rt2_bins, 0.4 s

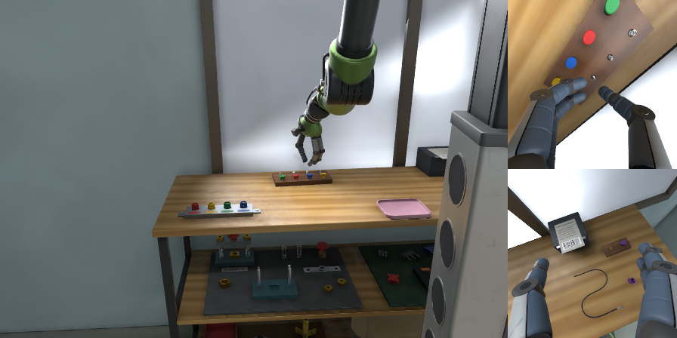R 606 -174 202, 71 -6 -71, -9 -100 0, 126, tips 0 -75 146, 12 74 147, -12 74 147. L 661 347 66, 3 1 -100, 66 75 3, 17, tips 0 18 145, 12 -17 147, -12 -17 147. Base. Camera -615 285 494, 92 18 -34, 18 -98 -3

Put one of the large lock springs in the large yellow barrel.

0 128 128 128 128 128 128 0 128 128 128 128 128 128 128 128 128 128 126 122 128 128 128 220 128 128 128 128 128 128 128 128 128 128 128 128
